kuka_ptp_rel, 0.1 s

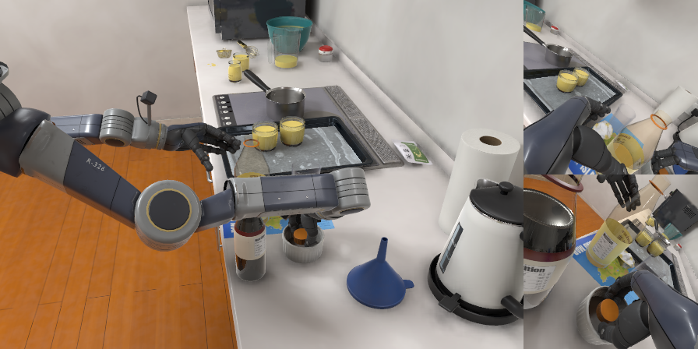R joints 62 66 -56 28 91 -87 -98, 497 -520 44, 4 5 -100, 57 82 7, 33, tips 14 23 124, 24 73 125, 6 69 125, -10 44 56, -22 41 51. L joints -19 42 -49 70 -7 -36 115, 519 -289 158, 12 -90 -42, -99 -13 0, 96, tips 14 12 123, 21 -104 125, 4 -106 125, -12 -107 121, -28 -101 104. Torso joints 633. Camera -144 -864 678, 68 48 -55, 57 -82 -1

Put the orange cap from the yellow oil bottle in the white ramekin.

R: GRIP(44.7)
L: PTP_REL {A1 0.99, A2 -0.11, A3 0.18, A4 2.17, A5 1.50, A6 -1.42, A7 -1.01}
